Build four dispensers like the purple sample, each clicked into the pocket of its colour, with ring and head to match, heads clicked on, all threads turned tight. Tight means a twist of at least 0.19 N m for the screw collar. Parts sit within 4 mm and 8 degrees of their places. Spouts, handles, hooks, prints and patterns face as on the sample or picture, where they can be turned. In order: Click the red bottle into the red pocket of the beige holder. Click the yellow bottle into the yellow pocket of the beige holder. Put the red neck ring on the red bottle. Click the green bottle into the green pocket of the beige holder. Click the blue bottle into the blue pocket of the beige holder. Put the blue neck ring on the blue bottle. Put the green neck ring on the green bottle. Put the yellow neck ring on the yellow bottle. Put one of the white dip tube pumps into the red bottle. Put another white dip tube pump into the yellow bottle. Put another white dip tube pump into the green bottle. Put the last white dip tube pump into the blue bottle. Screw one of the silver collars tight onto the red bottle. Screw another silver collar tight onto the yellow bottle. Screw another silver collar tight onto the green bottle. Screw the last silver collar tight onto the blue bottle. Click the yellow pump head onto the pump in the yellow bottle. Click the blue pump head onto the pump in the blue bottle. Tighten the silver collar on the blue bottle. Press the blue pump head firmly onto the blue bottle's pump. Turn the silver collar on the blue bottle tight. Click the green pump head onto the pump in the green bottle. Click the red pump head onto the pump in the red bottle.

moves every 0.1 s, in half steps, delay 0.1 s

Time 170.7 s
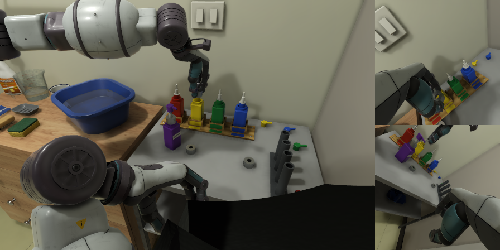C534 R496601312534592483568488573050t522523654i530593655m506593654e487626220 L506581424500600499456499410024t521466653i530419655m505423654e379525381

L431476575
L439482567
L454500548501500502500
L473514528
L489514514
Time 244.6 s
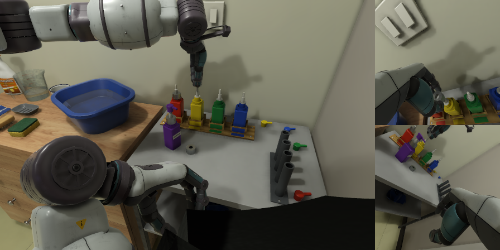C534 R496601312534592483568488573050t522523654i530593655m506593654e487626220 L508579437500600499499499400024t521466653i530420655m506422655e395522384

L500512504504500494500
L499522503
L500528500501500497500e495508498
L502538499
L500540500
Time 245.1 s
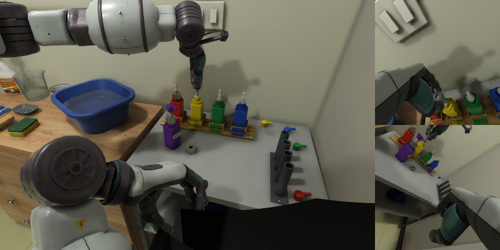C534 R495601312534592483568488573050t522523654i530593655m506593654e487626220 L508584437503600501499501400024t521466653i530420655m506422655e393525384

L500542500
L500540500
L500530500
L500518500
hold
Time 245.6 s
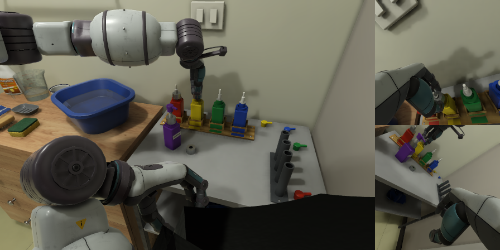C534 R496601312534592483568488573050t522523654i530593655m506593654e487626220 L508593437503600501499501400024t521466653i530420655m506422655e393529383

hold
hold
hold
L500502500500534500500t501482496i499514496m500506498e470490497
L500502500500570500500t502481495
L497502499500586500500e436482491
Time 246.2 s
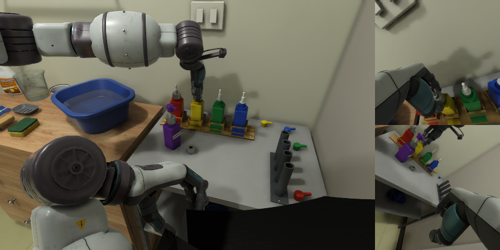C534 R496601312534592483568488573050t522523654i530593655m506593654e487626219 L509593437503600501491501400024t521466653i530421655m506423655e392528383

L497502499499586498500e446472494
L500502500499580498500
L500502500499572498500
L500502500499566498500e488492497
L498502501499564498500
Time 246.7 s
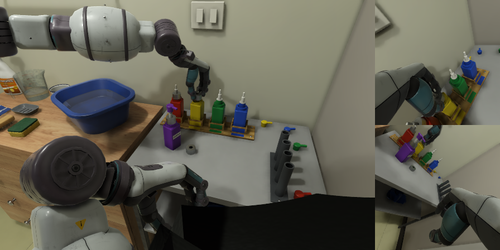C534 R496601312534592483568488573050t522523654i530593655m506593654e487626220 L508593437502600499428501431023t522466653i530421655m505423654e381523382

L498502501499564498500
L500502500499562498500
L500502500499562498500
L500502500498570501500e547556500
L500502500498576501500e567580497
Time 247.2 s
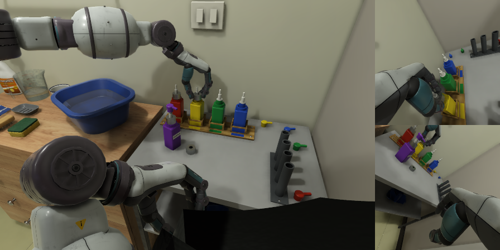C534 R496601312534592483568488573050t522523654i530593655m506593654e487626220 L508593437502600498402502480023t522466653i530421655m505423655e383526382

L500502500498576501500t500481495i499515495e584580495
L499504498500574500500
L499502498500558500500
L499502498501530502500
hold
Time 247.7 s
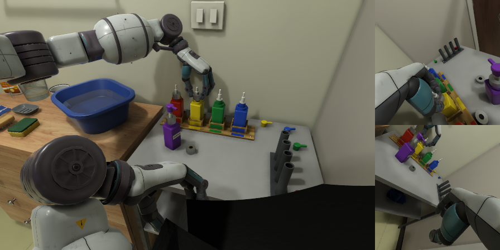C534 R496601312534592483568488573050t522523654i530593655m506593654e487626220 L508593437501600497410503544023t521466653i529421655m505423655e402540382

hold
hold
L500500500500500500500
hold
hold
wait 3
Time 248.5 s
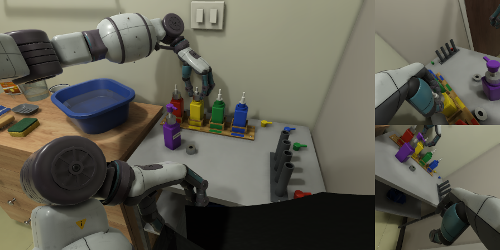C534 R496601312534592483568488573050t522523654i530593655m506593654e487626220 L508593437501600497411502545023t521466653i529421655m505423655e402540382

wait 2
Lt501487497i500510497m501504499
L500502500499498503500t500496499i500503499m500501499
L500502500499492503500t500501500i500499500m500499500
L500502500500482500500
L498502501500454500500i500499500m500499500
L497502499500428500500t500501500i500499500m500499500
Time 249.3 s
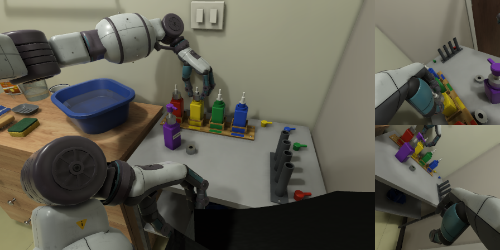C534 R496601312534592483568488573050t522523654i530593655m506593654e487626220 L508594437500600497407501536027t521468654i530419655m505421655e401540382

L497500499500420500500t500503500i500497500m500496500e414494488
L499500498501424497500t501504500i500495500m500493500
L500498500501426497500t501502499i500495499m500493499
L499502498502428499500t501499500i500498500m500497500e458500491
L500500500502428499500t500498500
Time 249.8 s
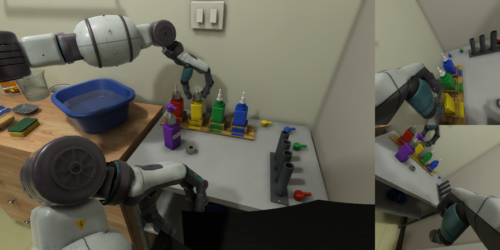C534 R496601312534592483568488573050t522523654i530593655m506593654e487626220 L508594437501600497405500469037t521471653i530414655m505414654e383539379

L500502500502428499500i500501500
L500498500500424500500
L500500500501422502500
L503500501501416502500
L501500502501406502500e556516507
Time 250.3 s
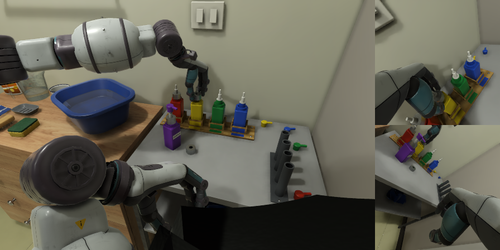C534 R495601312534592483568488573050t522523654i530593655m506593654e487626220 L508594437502600498444500417034t521469653i530415655m505414655e381540378

L501500502501396502500
L501500502502392504500e597518509
L500504500500390504500
L501500502500390504500e619516503
L500502500498398505500
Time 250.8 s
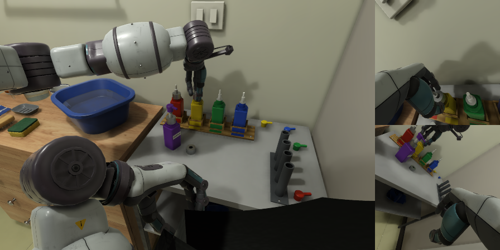C534 R496601312534592483568488573050t522523654i530593655m506593654e487626220 L507594437504600500542499409034t521469653i530415655m505414655e406547380

L500500500498416505500e599508495
L501502497497430504500e576466506
L499500498499434503500e560414520
L498498501499432503500e562388524
L498498501497430504500e564398514
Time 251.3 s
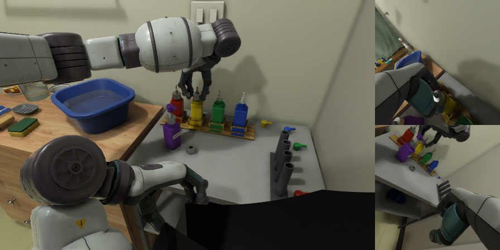C534 R496601312535592483568488573050t522523654i530593655m506593654e487626220 L507594437502600501586498449034t521469653i530415655m505414655e422541381

L498496501497452504500e547438506
L498494501499480503500
L498498501498496501500
hold
L500500500
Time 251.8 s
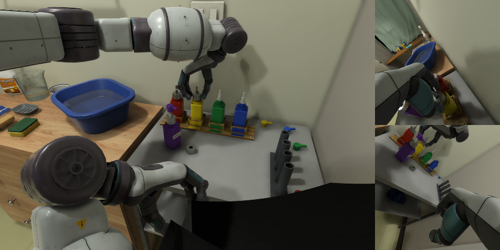C534 R495601312534592483568488573050t522523654i530593655m506593654e487626220 L507594438501600501597499475035t521470654i530415655m505414655e432527383

hold
hold
L501500502i500503500m501504500e500490500
L501500502500502500500i500505500m501506500e501484502
L503498501500508500500e497480504
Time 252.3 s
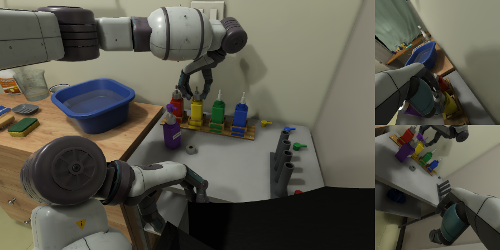C534 R496601312534592483568488573050t522523654i530593655m506593654e487626220 L507594438501600500597499475033t521470654i530416655m506416655e432527383

L502500499500518500500i500505500m500506500e487474506
L500498500502546499500i500505500m500506500e461450512
L500500500502574499500i500505500m500506500e438446514
L500498500500594500500i500499500m500506500
L499500498500604500500t500494499i500502499m500501499
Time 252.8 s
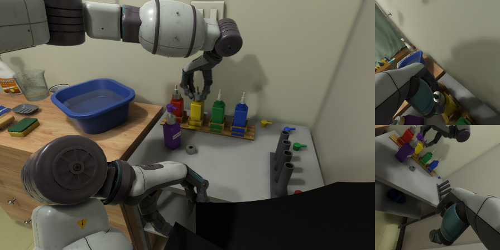C534 R496601312534592483568488573050t522523654i530593655m506593654e487626219 L508594438501600500574500433027t522471654i530422655m506425655e421516385

L499498498499608498500t501487497i500507498m500502498
L499500498499608498500t501480495i500512496m500504497
L501498497501608497500t501481495i500512496m500506497e389488495
L501498497501606497500i499513496
L501498497500602496500m500506498e411490489
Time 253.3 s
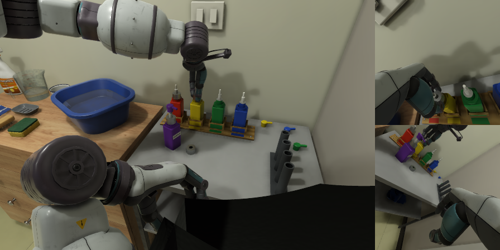C534 R496601312534592483568488573050t522523654i530593655m506593654e487626220 L508594437499600499488499401023t522467653i530422654m506425654e395512385

L499498498498596496500
L499496498498584496500
L499498498498572496500e465494492
L501498497499564498500
L501498497499562498500
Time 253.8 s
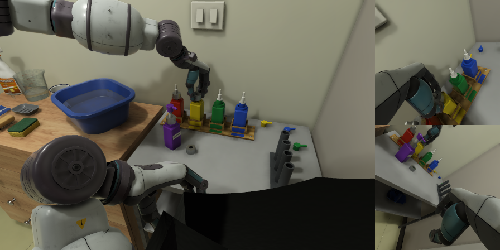C534 R496601312534592483568488573050t522523654i530593655m506593654e487626220 L508595437499600499425499433023t522467653i529422655m505425655e384510383

L499498498499560498500
L499496498499558498500
L500498500497558499500
L502496499497560499500e518558500
L500496500500566500500e528582498
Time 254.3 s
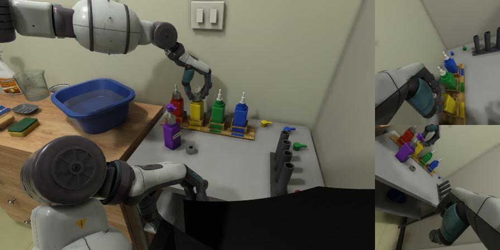C534 R496601312534592483568488573050t522523654i530593655m506593654e487626220 L508595437499600499403499475023t521467653i529422655m505425655e384515383

L497500499500570500500e542592496
L498500501500572500500t500483496e561574498
L498502501500574500500
L500502500501562502500
L502500499499534503500
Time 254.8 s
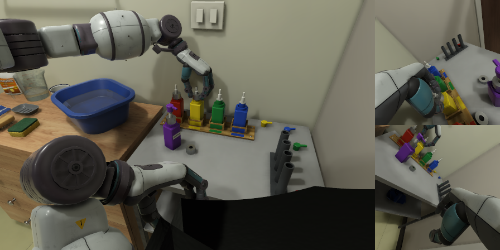C534 R496601312534592483568488573050t522523654i530593655m506593654e487626220 L508594437501600500407501537023t521467653i529422655m505425655e395533383

L500500500
hold
hold
hold
Lt501486497i500510497
L500500500501498502500t500495499i500504499m500502499
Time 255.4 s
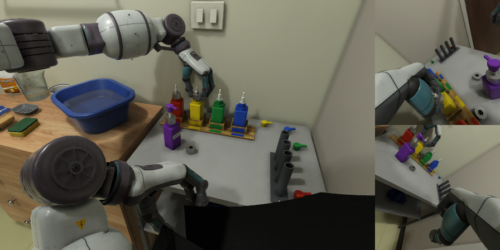C534 R496601312534592483568488573050t522523654i530593655m506593654e487626220 L508594437499600499411500545023t520467653i529422655m505425655e401533383

L500500500500492500500t500501500i500499500m500499500
L498500501500482500500
L498500501500456500500i500499500m500499500
L500498500500432500500t500501500i500499500m500499500e426486493
L497498499502422499500t500502500i500497500m500497500
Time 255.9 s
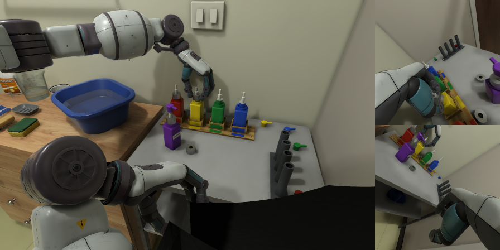C534 R496601312534592483568488573050t522523654i530593655m506593654e487626220 L508595437498600499405499530027t520469653i530420655m505423655e396533383

L499496498501426497500t500504500i500496500m500495500
L502496499501430497500
L500500500501432497500t500501500m500498500
L500502500502432499500t501499500i500499500
L500500500502432499500t501498500
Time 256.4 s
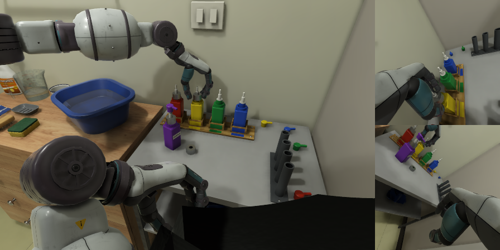C534 R496601312534592483568488573050t522523654i530593655m506593654e487626220 L508594437499600498408499461035t520473653i530416655m505418655e381527381

L501496502502430499500t501497500i500499500m500499500
L501500502500426500500
L501500502501424502500
L501502502501416502500m500499500
L501500502501404502500m500498500e564514509
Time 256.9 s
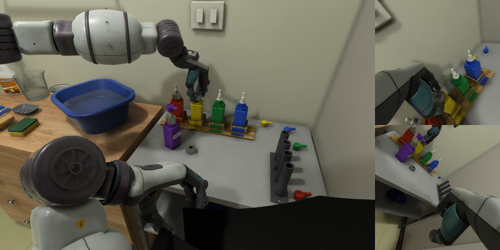C534 R495601312534592483568488573050t522523654i530593655m506593654e487626220 L508594437500600498445499417033t521470653i530415655m505417655e383528381

L501500502501396502500
L501498502502394504500m501498500e598512511
L500504500500392504500
L500500500500392504500e616518502
L500500500498392505500
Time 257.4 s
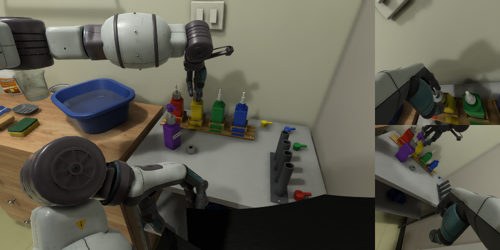C534 R496601312534592483568488573050t522523654i530593655m506593654e487626220 L507594438503600499540498408034t521470653i530415655m506415655e408534384

L500500500498392505500e617492495
L499502498498402505500e606460499
L500498500500416504500e588448498
L499498498499444503500e559462499
L499498498499474503500
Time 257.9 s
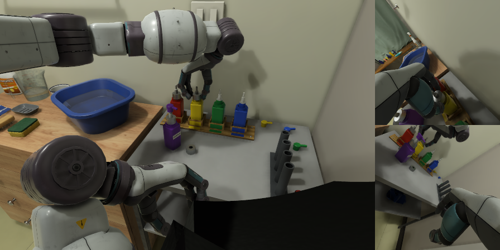C534 R496601312534592483568488573050t522523654i530593655m506593654e487626220 L507594438502600500595498469034t521470653i530415655m506415655e431528383

hold
L500500500498500501500
hold
Li500502499m500502499
L498500501t501496500i500505499m500505499
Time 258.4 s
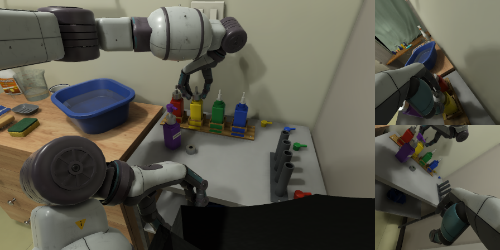C534 R496601312534592483568488573050t522523654i530593655m506593654e487626220 L507594438501600500597499475034t521470653i530415655m506415655e432527383

L497500504t501495500i500505500m500506500e501488502
L498500505500506500500e497480504
L502498504500512500500t500501500i500498500m500505500e494476505
L502500499500536500500m500505500e472456511
L502500499500566500500m500505500e444446513
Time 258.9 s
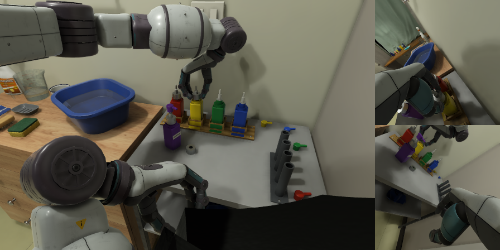C534 R496601312534592483568488573050t522523654i530593655m506593654e487626220 L507594439501600499595499469028t521468653i530417655m506422655e430521384

L500496500502590499500t501497500i500501500m500500499
L499498498502602499500t501490498i500506499m500501499e403466511
L500500496499608498500t502484496i500510498m500502498
L501498497499608498500t501482495i500512497m500505498
L502500499501608497500t501484496
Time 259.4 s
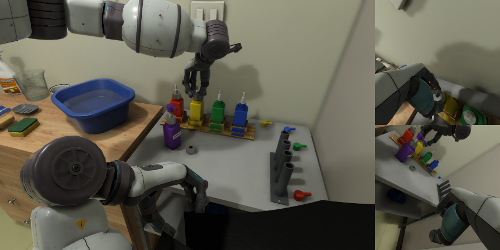C534 R496601312534592483568488573050t522523654i530593655m506593654e487626220 L507594438499600499548500412024t522466653i530417654m506424654e412513386

L502498499501608497500i499513496e392494491
L499498498501602497500i499513497
L499498498498596496500e423492488
L502498499498588496500
L500498500498576496500
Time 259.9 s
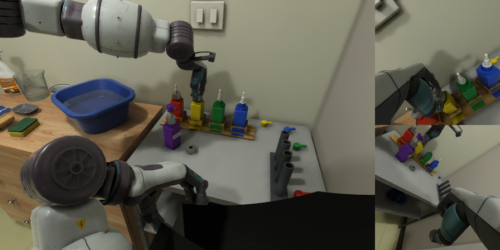C534 R495601312534592483568488573050t522523654i530593655m506593654e487626220 L507595437498600500459499409023t521465653i530418654m506426653e389511384

L500500500499568498500e473496495
L500500500499564498500
L500498500499562498500
L500498500497558499500
L500498500497558499500
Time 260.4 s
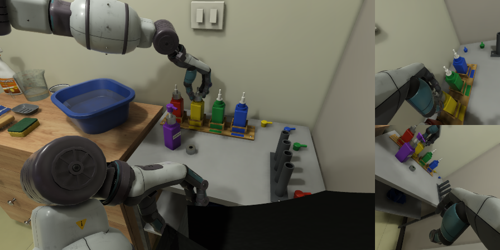C534 R496601312534592483568488573050t522523654i530593655m506593654e487626220 L508594437499600501414499449023t521465653i530418655m506426653e383511383

L502498499497560499500e513552498
L501498497500564500500e523578498
L499498498500570500500e538592495
L497500499500572500500e554582497
L499500498500574500500
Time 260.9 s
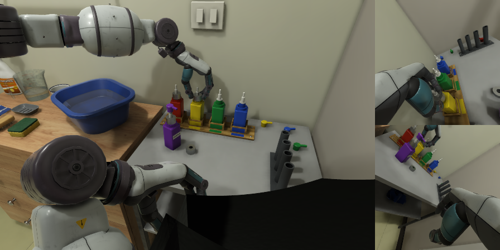C534 R496601312534592483568488573050t522523654i530593655m506593654e487626220 L508594437499600501400499503023t520465653i530418655m506426653e387526383

L501500497501566502500
L501500497499540503500
hold
hold
Lt503485496i500511497m501502499
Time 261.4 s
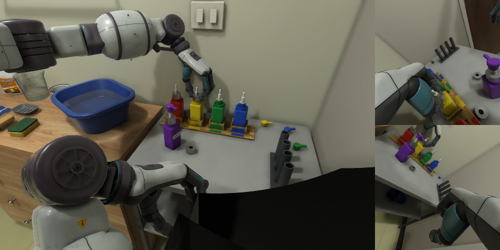C534 R496601312534592483568488573050t522523654i530593655m506593654e487626220 L508594437500600500411500545023t520465653i530418655m506426653e400533383

L500500500501498502500t501493499i500505499m500501500
L500500500501492502500t500501500i499500500m499500500
L500500500501480502500i500499500m500499500
L500500500503454501500i500499500
L498498501500430500500t501500500i500499500m500498500e428486492
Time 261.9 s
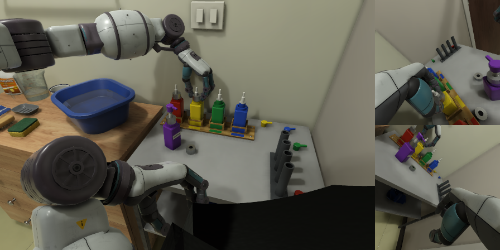C534 R496601312534592483568488573050t522523654i530593655m506593654e487626220 L508595437499600500407499536026t520467653i530417655m505425653e396533383

L498498501500424500500t500502500i500498500m500498500
L498498501502428499500t500504500i500496500m500497500
L502500499502432499500
L501498502501432497500t500501500i500499500
L501498502501432497500t501499500i500502500m500498500
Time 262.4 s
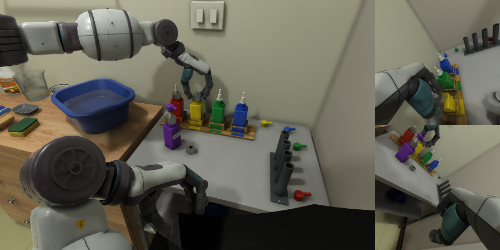C534 R496601312534592483568488573050t522523654i530593655m506593654e487626219 L508594437498600499404498473033t520471653i530413655m506422654e383528381

L498500501502432499500
L500500500502430499500
L501500502502426499500
L501500502501424502500
L501500502501416502500
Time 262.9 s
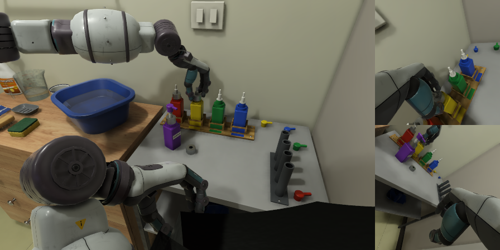C534 R496601312534592483568488573050t522523654i530593655m506593654e487626220 L507594437500600499433499426031t520469653i530415655m506420654e381527381

L501500502501406502500m500498500e561512511
L501502502501398502500m500496501
L501500502502394504500e598512511
L501500502502392504500t501500500
L499498503502392504500m500499500e616516502
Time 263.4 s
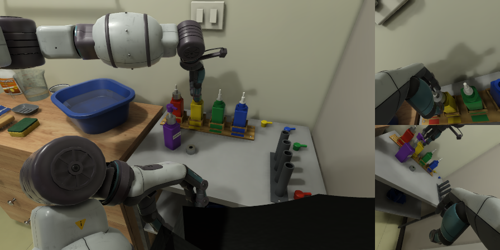C534 R496601312534592483568488573050t522523654i530593655m506593654e487626220 L507594438501600498519498402033t520469653i530415655m506416654e402532383

L499502503500392504500m500499500
L498500501498392505500e617494495
L499502498497400504500e606464499
L500498500500412504500e589446500
L500498500500440504500e564460499
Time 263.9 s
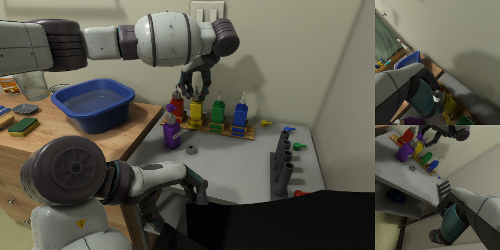C534 R496601312534592483568488573050t522523654i530593655m506593654e487626220 L507594438502600499590497456033t521469653i530415655m506415654e428529383

L498498501499472503500
L499496503501492502500
hold
L500500500
hold
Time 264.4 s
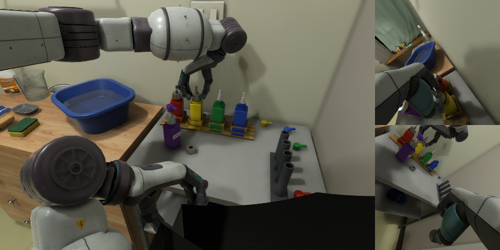C534 R495601312534592483568488573050t522523654i530593655m506593654e487626220 L507594438501600500597499475033t521469653i530415655m506415654e432527383

Li500501500
Lt500497500i500505500m500504500
L499500503t500496500i500506500m500505500e501486502
L500500504500504500500t500496500i500506500m500505500e499478503
L502498504500512500500t500501500i500501499m500505500e495476504
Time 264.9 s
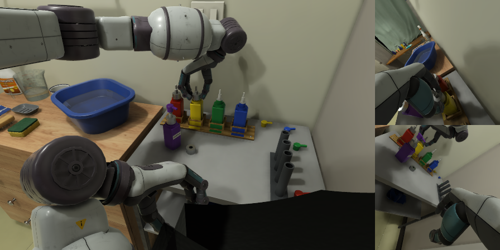C534 R496601312534592483568488573050t522523654i530593655m506593654e487626220 L507594439501600500597499475028t521468653i530419655m506419654e432526383

L502500499500534500500m500505500e476458509
L502500499500564500500i500500499m500505500e447446514
L500498500500588500500m500505500
L499500498499600498500t500498500i500499500m501500500e406466511
L501498497499606498500t501491498i500503499m500501499e393482507
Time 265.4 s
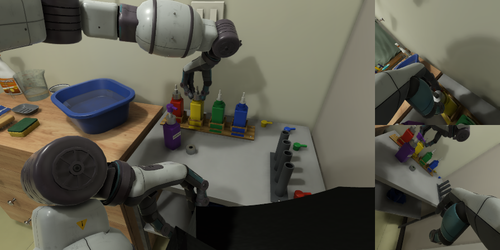C534 R496601312534592483568488573050t522523654i530593655m506593654e487626220 L507595439499600499573500431027t521470653i530419654m506426655e423516385

L501496497501608497500t501485497i500508498m500502498
L501500497501608497500t501482496i499512497m500505498e387492496
L501498497501608497500t501484496
L501498497501604497500t501484496i499513496m500505498e406490489
L501500497498600496500
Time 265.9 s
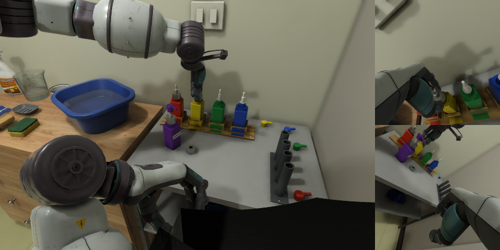C534 R496601312534592483568488573050t522523654i530593655m506593654e487626220 L508595438498600499486499401022t521466653i530419654m506427654e398512385

L502498499498592496500e438492490
L500498500498578496500t502484496i500513497m501504499
L500498500499568498500
L502498499499564498500
L501498497498562496500e493506499
